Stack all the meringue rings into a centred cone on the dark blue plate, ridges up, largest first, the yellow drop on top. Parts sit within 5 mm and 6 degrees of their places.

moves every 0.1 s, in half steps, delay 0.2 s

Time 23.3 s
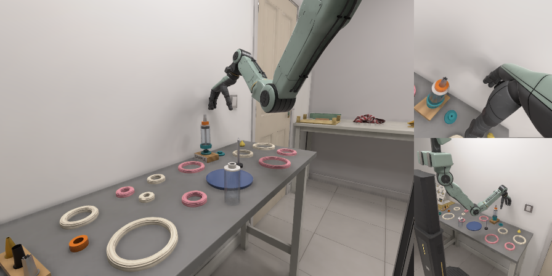C513 R516518510500600500427500568115t519487648i527625649m505626650r484626645e562506424

hold
R501496493
R500490482500498500500
R497484463500496500500
R495480444500494500500
R489480426500490500500
R482484409500488500500
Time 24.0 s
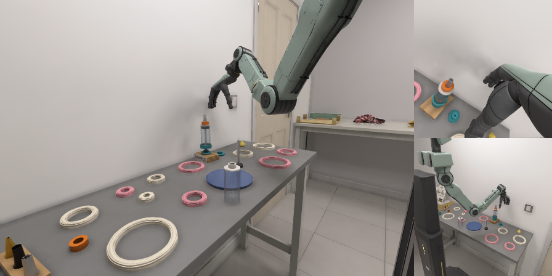C513 R515515504500600500425500566115t519487648i527625649m505626650r484626645e562507422

R474488400500488500500
R467496399499486502500
R463506401499486502500
R461516403497486500500
R460524404497484500500
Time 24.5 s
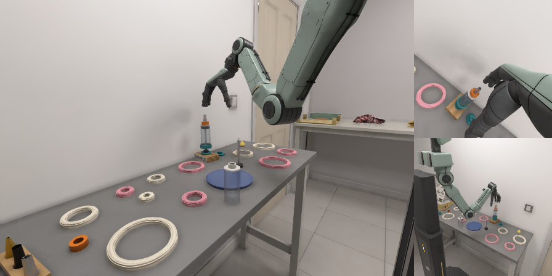C513 R508512479499600502418498557115t519487648i527625649m505626650r484626645e561514410

R460530404499484502500
R462534405499486502500
R462538408499486502500
R463540410499486502500
R465540408499486502500
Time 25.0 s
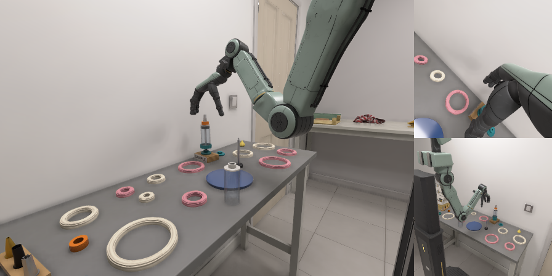C513 R499519455498600502412498547115t519487648i527625649m505626650r484626645e562522392

R466542407499486502500
R468542408499486502500
R468540408499486502500
R469540409499486502500
R470540408499486502500
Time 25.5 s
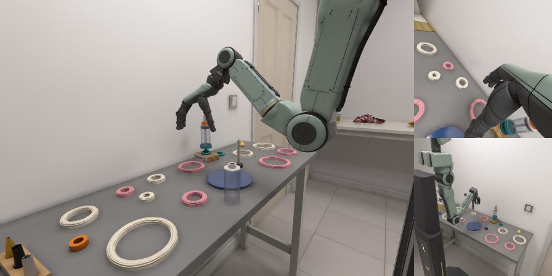C513 R488531426498600501406497533115t519487648i527625649m505626650r484626645e568526374

R472540406500486503500
R472540406500486503500
R472540406499486502500
R470540408499486502500
R472540406497486503500
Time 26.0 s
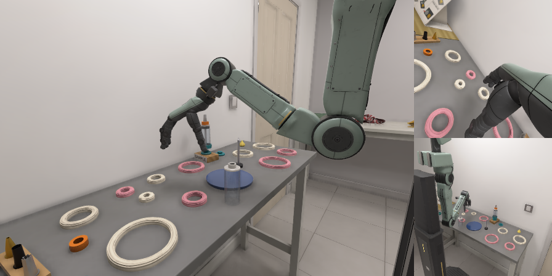C513 R479542400497600502402496520115t519487648i527625649m505626650r484626645e578527364

R473540407497486503500
R474540406499486502500
R473540404499486502500
R473538404497484503500
R473538407497486503500
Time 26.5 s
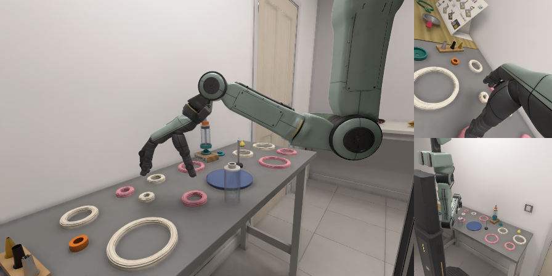C513 R472554374496600501400496507115t519487648i527625649m505626650r484626645e584527363

R473540407499486502500
R475540417499488502500
R481540432499490502500
R487536453499492502500
R492528475
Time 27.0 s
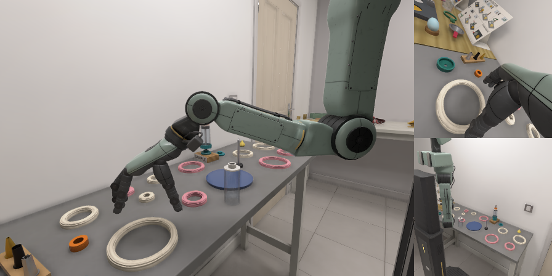C513 R465565349495600501400495494115t519487648i527625649m505626650r484626645e582527364

R495518491
hold
hold
hold
hold
Rt500495498i500507497m500503498r500501500
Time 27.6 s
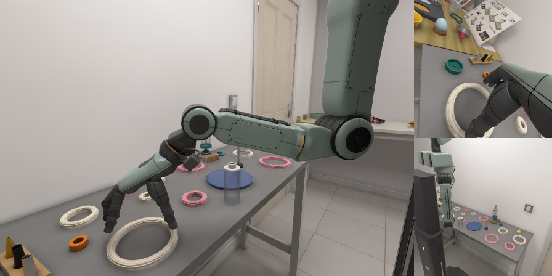C513 R463570344494600500401494491115t519487648i527625649m505626650r484626645e580527364

Rt497485493i500516492m500512493r500507496
Rt500476485i500525483m500521486r500518489
Rt502476482i500524481m500521484r500520485
Rt501484486i500515485m500518484r500519485
Rt497493492i500508490r500510490
Rt499497496r500508492
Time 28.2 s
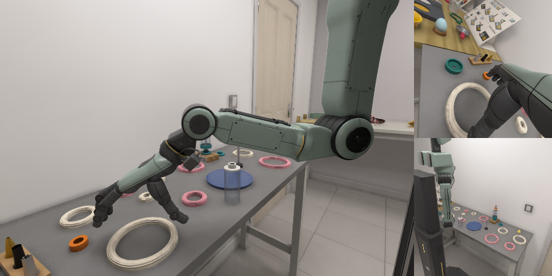C513 R463570344494600500401494491115t520461631i527650632m505648634r484645633e580527364

Ri500501498r500505495
R500502500
R500510500e502510501
R500522500e502524501
R500526500e502528501
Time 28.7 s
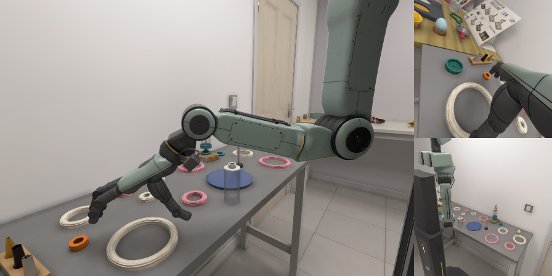C513 R463571344494600500401494491115t519456625i527655626m505656627r484656622e580527364

R500518500e500520500
hold
hold
hold
hold
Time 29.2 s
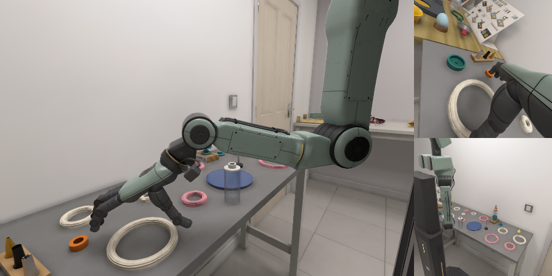C513 R463575344494600500401494491115t519456625i527655626m505656627r484656622e580532364

R499512502499500502500t500502501i500499501m500499501r500499502
R497524503t500501500i500500501m500500501r500496504
R497526503t500505504i500497502m500498501
R499522502t501501501i500499501m500499501r500498501
R500514500t501501501r500499501
R500510500t500507505i500496503m500498502
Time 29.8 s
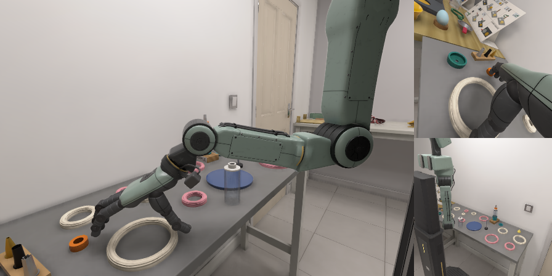C513 R463579344494600500401494491115t519458627i527654627m505655628r484653626e581532364

Rt500501500i500499501m500499501
Rt500502501i500499501m500499501
Rt500498498m500499501
Ri500500501
Rt500500501i500499501m500499501r500498502
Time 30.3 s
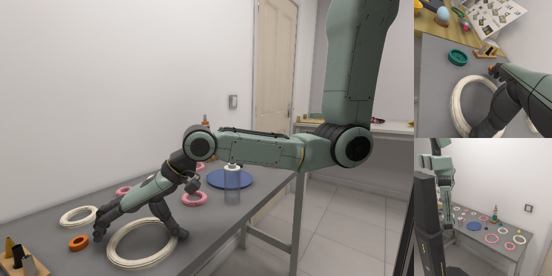C513 R463582344494600499401494491115t519462629i527652629m505652630r484652627e581532364

Rt500503505i500496504m500496504r500495505
Ri500495505m500496505r500495505
Rt500505505i500495505m500495505r500494505
Ri500494505m500495505r500494505
Ri500494504m500494504r500494504
Rt500503501i500494504m500494504r500494504
Rt500503502i500495504m500494504r500495504
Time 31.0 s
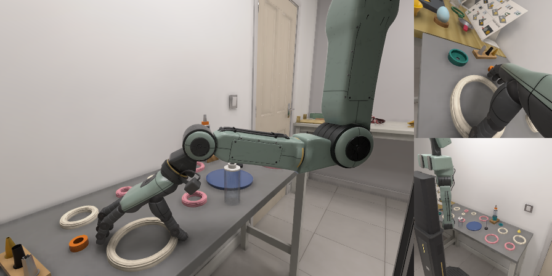C513 R463582344494600500401494491115t519465635i527645636m505646636r484644634e581532364

Ri500496504m500495504r500496503
Ri500495504m500495504r500495503
Rt500503502i500494504m500495504r500495503
Rt500505502m500500499r500495503
Rt500503501i500497501m500499500r500495503
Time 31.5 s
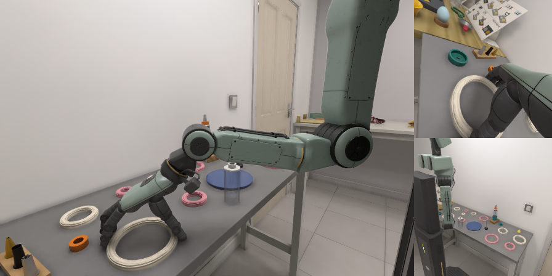C513 R463581344494600500401494491115t519467636i527638642m505638643r484636639e581532364

Rt500502501i500496502m500497501
Rt500503501i500494502m500495502
R500502500m500496501
R500500500t499504502i500493503m500496502r500498501
R500498500
R500498500
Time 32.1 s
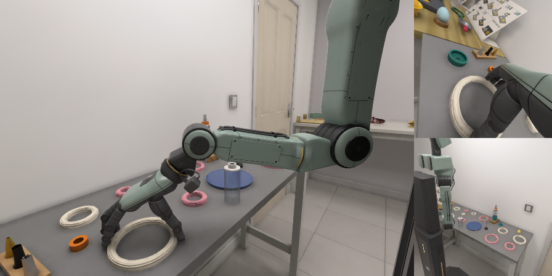C513 R463581344494600500401494491115t520471638i527635644m505636644r484630643e581532364

R500496500
R500492500
R502488501
R502486501t498502500i500493502m500495501
R502482504
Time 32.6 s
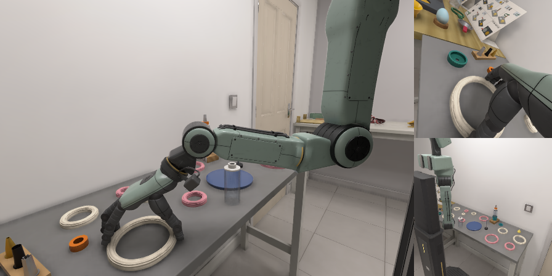C513 R463580344494600500401494491115t520473640i527635644m505636645r484629644e581532364

R502478510498498499500
R507476519
R513476529500498500500
R520482545500498500500
R525486560500496500500
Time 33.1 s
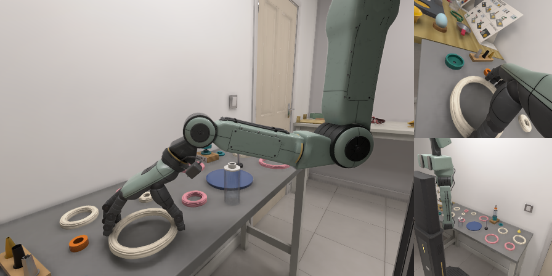C513 R463575346494600499401494491115t519473639i527634644m505635645r484629644e581532364

R532492577500494500500
R538494589500494500500
R542498593501496498500
R541498591503496500500
R541500591501496498500
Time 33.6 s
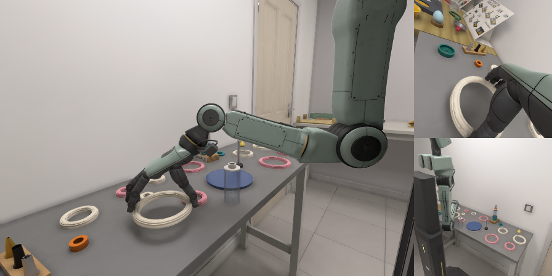C513 R472571365493600498401493486115t519473639i527634644m505635645r484629644e588532362

R541502591501494498500
R541502591501494498500
R544502591501496498500
R551502589501494498500
R558502587503494497500t499501500i500493503r500498501
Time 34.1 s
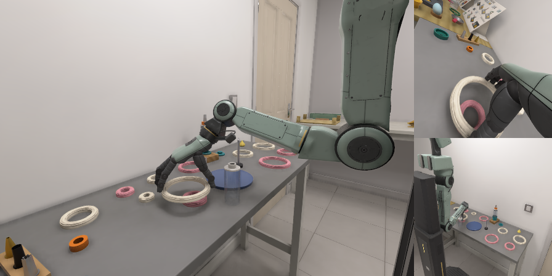C513 R483571390493600498402493481115t519473639i527634644m505635645r484629644e588532358

R566500581503494497500
R572500576501494498500
R577500570500494497500
R579498561501494496500
R573502550501494496500
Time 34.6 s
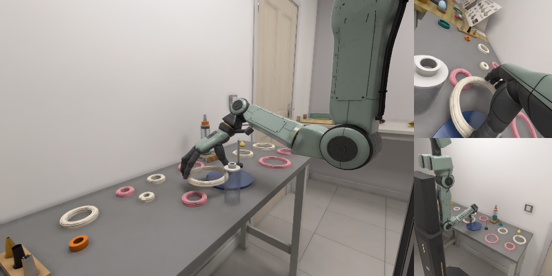C513 R501571413492600498403492475115t519473639i527634645m505635645r484628645e583532359

R563512537501494496500
R540518523
R521522512
R509518505
hold
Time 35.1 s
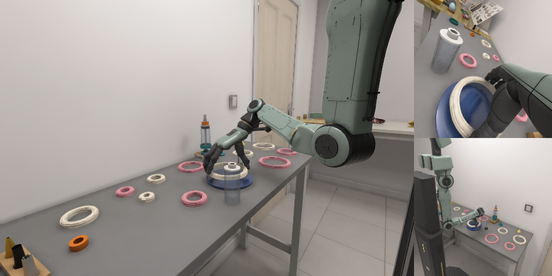C513 R518573425493600498405492470115t520473639i527634645m505635645r484628645e580532362

hold
R498506499
R497512500
R497514500
R498512499
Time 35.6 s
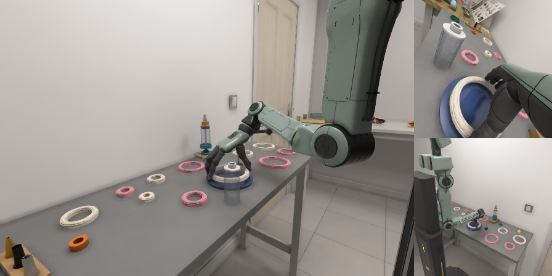C513 R520575426494600498405494470115t520473639i527634645m505635645r484628645e580532362

R501508498
R500506500
hold
R500504500
hold
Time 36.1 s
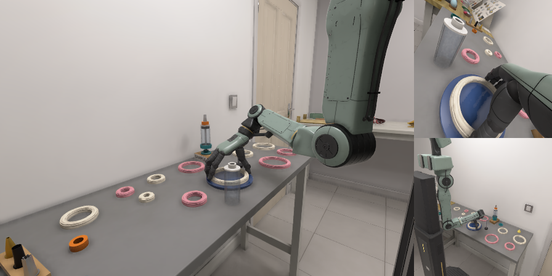C513 R519578426494600498405493470115t520472639i527634645m505635645r484628645e580532361

hold
hold
R500502500
hold
R500502500
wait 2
Rt499501500i500497501m500498500
Rt500499500i500501500m500500501r500501500
Rm500501500
Rt500499499i500500499m500501499r500501499
Rt498499499i500500499r500501499
Rt499498499i500501499m500501499r500502499
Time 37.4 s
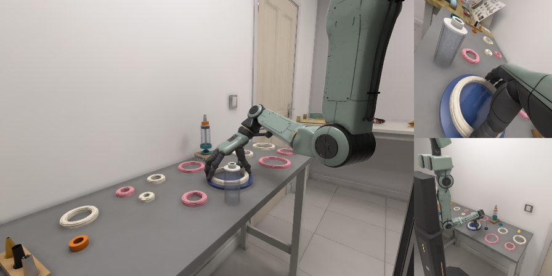C513 R519578426494600498405493470115t520471638i527636644m505636645r484629645e580532361

Rt500495497i500505496m500505496r500505497
Rt501492492i500511491m500510491r500511492
Rt501491490i500513489m500511490r500515488
Rt500495494i500509493m500508493r500511491
Rt500499499r500509493
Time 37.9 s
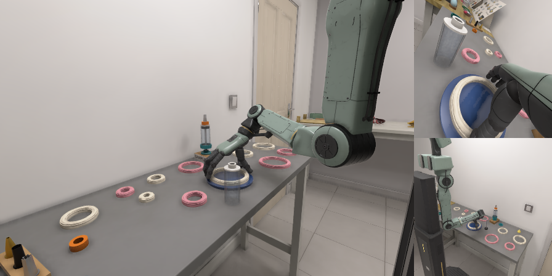C513 R519578426494600498405494470115t519463632i527644637m505644638r484638638e580532361

Rt501501501i500500499r500506496
R500492500t501502502
R500482500
R501472498
R503462500
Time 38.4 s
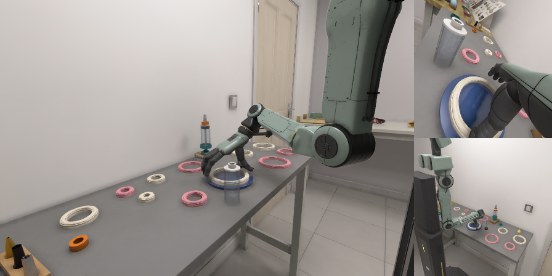C513 R519577426494600498405494470115t520462630i527649632m505650633r484650629e580532361

R512462505500502500500t500501500
R526472509500506500500
R547482516499512502500
R567492522500516500500
R583500525498520499500
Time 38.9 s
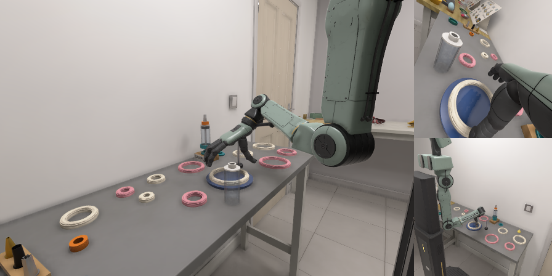C513 R524568427494600498404493473115t520463630i527649632m505650633r484651629e580532362

R591502529498522499500
R595502533500524497500
R597502534500524497500
R594502537500524497500
R589504546501526496500
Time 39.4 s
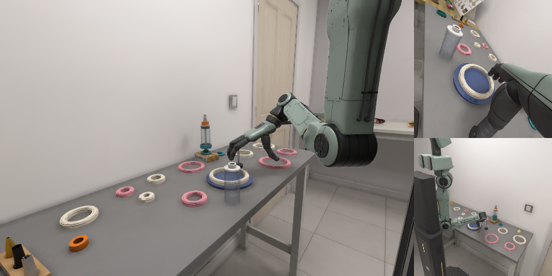C513 R548567435492600499400492494115t520463630i527649632m505650633r484651629e579532359

R578506560500528497500
R562506578500528497500
R549508588500526497500
R538508589501526498500
R528508578503522497500
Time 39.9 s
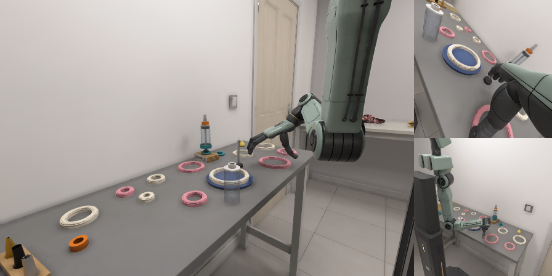C513 R569569452492600501402492520115t520463630i527649632m505650633r484651629e581532368

R523514563503518497500
R515520544501514498500
R508524522
R502518510
R500508503
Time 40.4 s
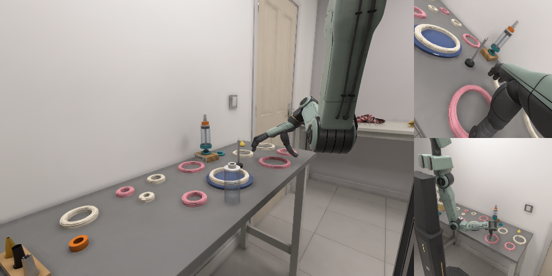C513 R576573469493600502407493536115t520463630i527649632m505650633r484651629e585531380

hold
hold
hold
R500512500t500501503i500501500r500498501
R500524500500502500500t500502501i500499500m500499500
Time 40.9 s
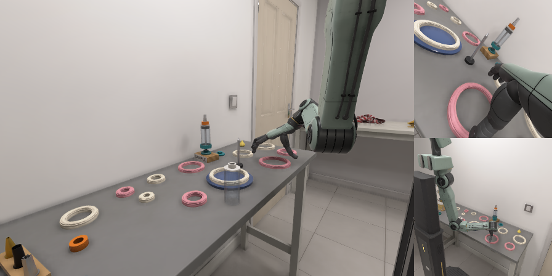C513 R576574469494600502407493536115t520463630i527649632m505650633r484651629e585531381

R500526500t500500501i500500501m500499501
R500524500t500501500m500499500
R500516500t500503502i500498501m500499500
R500510500t500500501i500498501m500499501
Rt500500501i500498501m500500501
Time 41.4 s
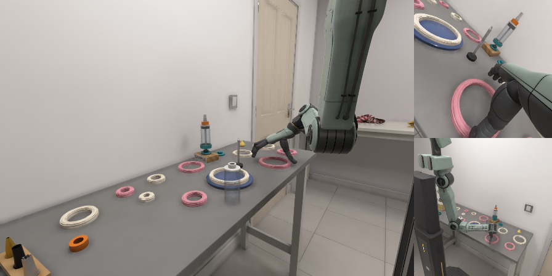C513 R576580470494600502407493537115t520464632i527649632m505648633r484649629e585531380

Rt500502502i500498502m500499501
Rt500499500i500500501m500500501
Ri500501500
Rt499498500i500499501m500499501r500499501
Rt500504503i500495504m500495504r500495504
Rm500494504
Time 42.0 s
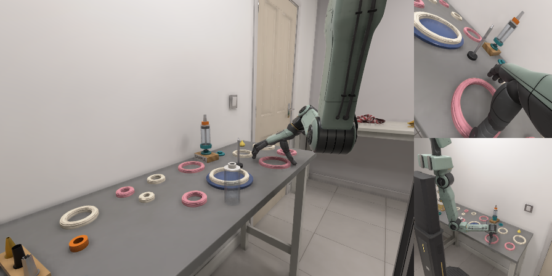C513 R576581470494600502407493537115t520465634i527647634m505648635r484649629e585531380

Rt500504502i500495504m500495504r500495504
Ri500495504m500495504r500496504
Ri500495504m500495504r500496504
Ri500494504m500495504r500495504
Ri500494504m500495504r500494504
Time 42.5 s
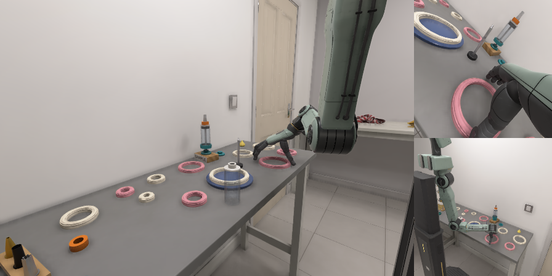C513 R576581470494600502407493537115t519469637i527640640m505640641r484642636e585531380

Rt500501500i500494503m500495503r500494504
Rt500504502i500494503m500494503r500494503
Rt500505503i500495503m500494503r500495503
Rt500505503m500495503r500495503
Rt500502501i500501500m500499500r500495503
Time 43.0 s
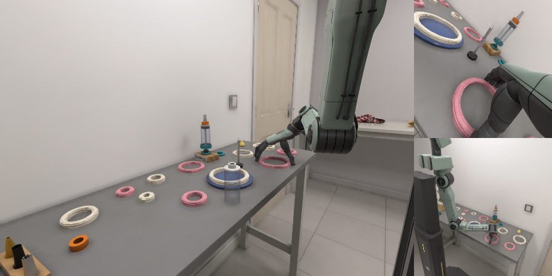C513 R576581470494600502407493537115t520472639i527631646m505632646r484633642e585531380

Rt499503501i500498500r500495502
Rt499505502i500496501m500498500
R500500500m500497500
Rt499507502i500495502m500495501r500498500
R500498500i500494503m500495502
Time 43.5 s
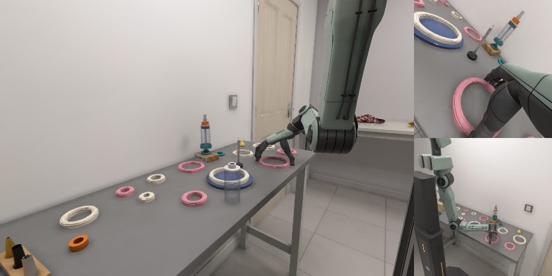C513 R576581470494600502407494537115t520475641i527630646m505631647r484626645e585531380

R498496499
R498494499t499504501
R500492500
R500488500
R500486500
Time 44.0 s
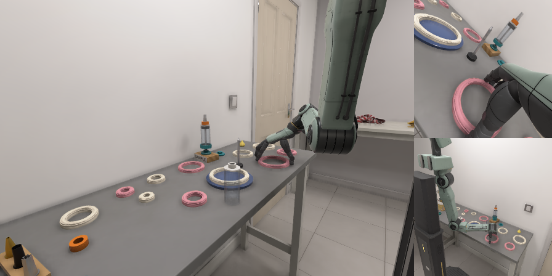C513 R576579469494600502407493537115t520477641i527630647m505631648r484624645e585531380

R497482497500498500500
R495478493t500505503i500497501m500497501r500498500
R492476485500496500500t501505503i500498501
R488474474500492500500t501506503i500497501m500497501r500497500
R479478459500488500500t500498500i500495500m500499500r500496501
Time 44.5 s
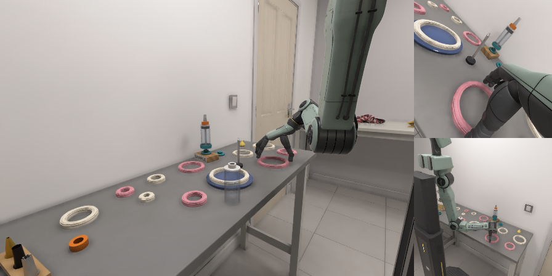C513 R576575469494600502407493536115t519481643i527624649m505626649r484624645e584531380

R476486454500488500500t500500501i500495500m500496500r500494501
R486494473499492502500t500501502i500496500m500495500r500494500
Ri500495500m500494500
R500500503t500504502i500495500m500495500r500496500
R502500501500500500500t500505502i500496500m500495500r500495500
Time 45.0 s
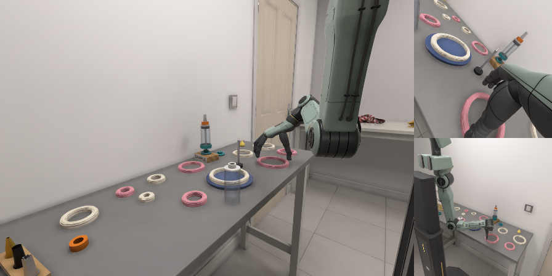C513 R571570460493600502404493528115t519484646i527617650m505620650r484616645e582532374

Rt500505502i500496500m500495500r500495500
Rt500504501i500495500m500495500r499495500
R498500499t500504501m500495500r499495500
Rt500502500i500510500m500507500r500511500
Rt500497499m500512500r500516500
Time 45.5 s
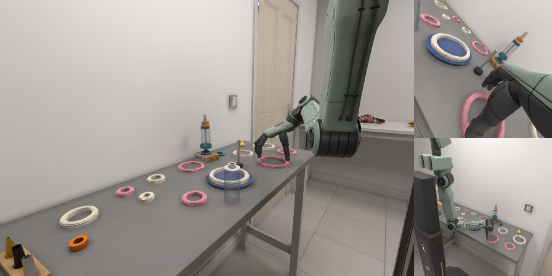C513 R571570460493600502404493528100t520491649i527609650m505612650r484609645e583532374

Rt500493498i500515498m500515499r500514499
Rt500490496i500512496m500512497r500513497
Rt500489495i500513495m500511496r500512495
Rt500487493i500512493m500511494r500512494
Rt502489493i500511493m500511493r500510494
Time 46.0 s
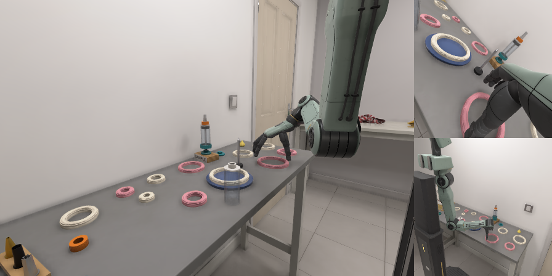C513 R571570460493600502404493528115t520484646i527628647m505629648r484628644e583532374

Rt500489494i500511492m500511492r500511492
Rt496490493i500511491m500511491r500512491
Rt499494496m500507494
Rt500497497
hold
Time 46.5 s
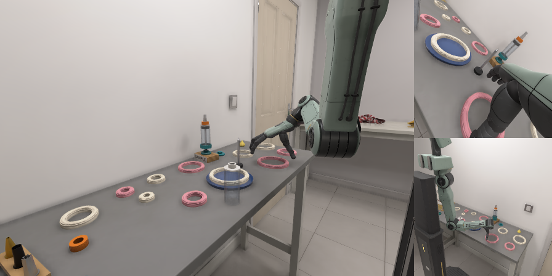C513 R571570460493600502404493528115t518466636i527645635m505646636r483647632e583532374

Rt501499499
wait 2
R502492504500502500500
R504486508500504500500
R506490518500508500500
R508498528500514500500
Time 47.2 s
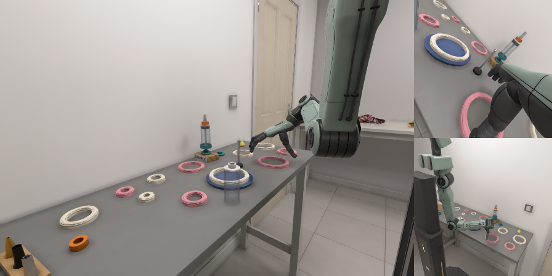C513 R571570460493600502404493528115t520464633i527648633m505648634r483649630e583531374

R512504533500518500500
R512508533500518500500
R508512528500514500500
R506518518500510500500
R504522508
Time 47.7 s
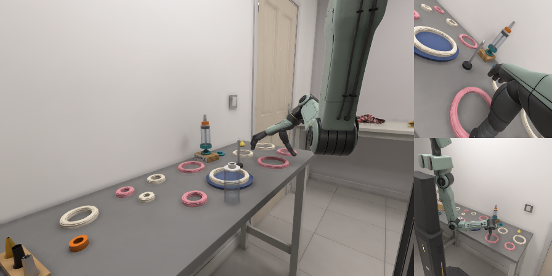C513 R574570468493600503409493542115t520464633i527648633m505648634r483649630e584531378

R500524503501502498500
R500514500
hold
R500500500
hold
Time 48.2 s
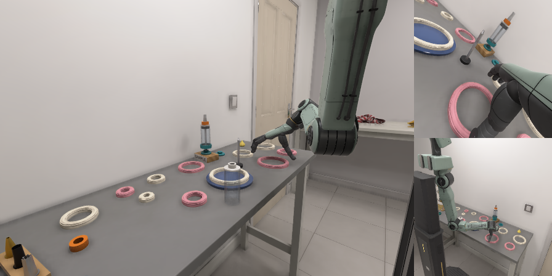C513 R575575470494600503411494545115t520464633i527648633m505648634r483649630e584531378

R500502500
R500510500
R498522499
R498526499
R500522500
R499514502
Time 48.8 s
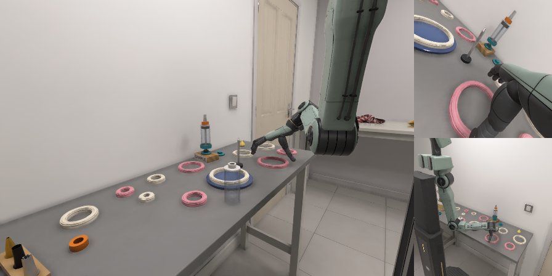C513 R574577470494600503411493545115t520464633i527648633m505648634r483649630e584531377

R500510500
hold
R500500500
hold
hold
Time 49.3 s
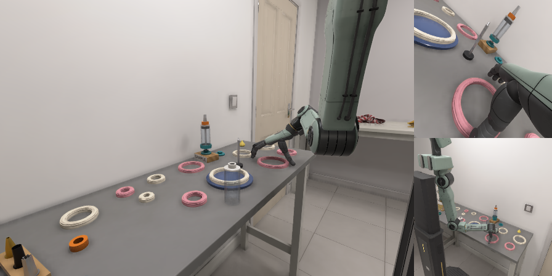C513 R574581470494600503411493545115t520464633i527648633m505648634r483649630e583531377

Rt500501502i500499502m500498502r500497502
Rt500505503i500495504m500495504r500494505
Rt500505503i500494504m500495504
Ri500494505m500495504r500495504
Ri500496504m500495504r500494504
Ri500495504m500495504r500495504
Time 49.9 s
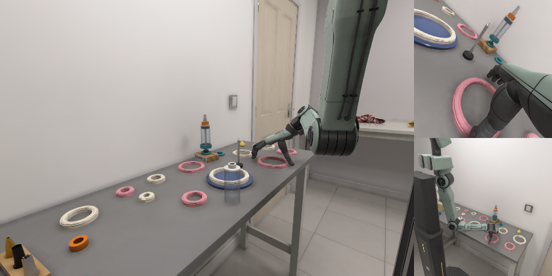C513 R574581470494600503411493545115t520468636i527644637m505644638r483644634e583531377

Rt500501500i500493504m500495503r500495504
Ri500493504m500495503r500495503
Rt500502501m500495504r500494504
Rt500504503i500496503m500496503r500495503
Rt500505504i500496503m500495503r500495503
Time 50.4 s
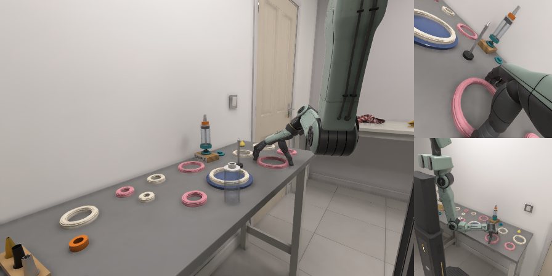C513 R574581470494600503411494545115t520471637i527634644m505635644r484635640e583531377

Rt500506503i501495503m500494503r500494503
Rt500504501i501493503m500498501
Ri500497501r500496501
Rt499506502i500495501m500498499
Rt499507502m500497500
